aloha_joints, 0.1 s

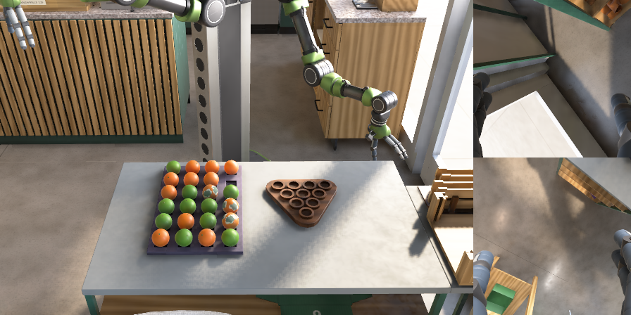R joints 83 108 12 -45 -116 -105, 95 -882 1287, 0 -1 -100, 100 0 0, 126, tips 0 -75 146, 12 74 147, -12 74 147. L joints 0 25 72 0 -103 0, 687 221 682, 56 0 -83, -83 0 -56, 126, tips 0 75 145, 12 -74 147, -12 -74 147. Torso joints 483. Camera 1500 -1181 1781, -64 50 -59, 62 79 -1
[0.005, 0.438, 1.259, 0.005, -1.794, -0.005, 1.00, 0.000, 0.075, 0.145, 0.012, -0.074, 0.147, -0.012, -0.074, 0.147, 1.445, 1.883, 0.205, -0.792, -2.028, -1.832, 1.00, 0.000, -0.075, 0.146, 0.012, 0.074, 0.147, -0.012, 0.074, 0.147, 0.483]

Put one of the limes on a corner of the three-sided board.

[0.005, 0.439, 1.248, 0.005, -1.784, -0.005, 1.00, 0.000, 0.075, 0.145, 0.012, -0.074, 0.147, -0.012, -0.074, 0.147, 1.444, 1.877, 0.205, -0.792, -2.030, -1.830, 1.00, 0.000, -0.075, 0.146, 0.012, 0.074, 0.147, -0.012, 0.074, 0.147, 0.507]
